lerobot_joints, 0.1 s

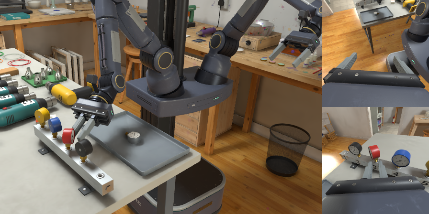R joints 92 22 37 117 6 -42 152, 333 -677 77, 50 -79 -36, -84 -54 0, 17. L joints -5 25 0 85 29 78 70, 463 65 215, -14 -74 -66, -96 27 -11, 110. Torso joints 409. Camera 1061 -972 545, -70 56 -44, 61 79 5
{"right_j1.pos": 91.6, "right_j2.pos": 21.5, "right_j3.pos": 37.0, "right_j4.pos": 117.2, "right_j5.pos": 5.8, "right_j6.pos": -42.0, "right_j7.pos": 152.5, "right_grip.pos": 16, "left_j1.pos": -5.4, "left_j2.pos": 24.7, "left_j3.pos": 0.2, "left_j4.pos": 85.4, "left_j5.pos": 29.4, "left_j6.pos": 77.7, "left_j7.pos": 70.0, "left_grip.pos": 100, "t1.pos": 409.0}

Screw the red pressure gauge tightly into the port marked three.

{"right_j1.pos": 111.2, "right_j2.pos": 26.1, "right_j3.pos": 51.8, "right_j4.pos": 113.4, "right_j5.pos": -22.4, "right_j6.pos": -30.5, "right_j7.pos": 163.4, "right_grip.pos": 16, "left_j1.pos": -5.5, "left_j2.pos": 24.6, "left_j3.pos": 0.2, "left_j4.pos": 85.4, "left_j5.pos": 29.4, "left_j6.pos": 77.7, "left_j7.pos": 70.0, "left_grip.pos": 100, "t1.pos": 408.6}
